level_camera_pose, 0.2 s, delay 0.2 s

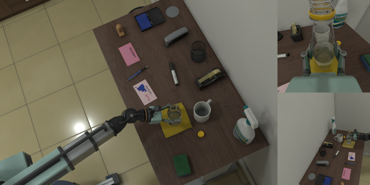R -20 1555 514, 93 34 12, 12 -1 -99, 58. Camera 1668, -12 92 37, 99 13 0
R495889378593534512512499401058

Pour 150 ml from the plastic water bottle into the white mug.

R495890379593534512512500401048
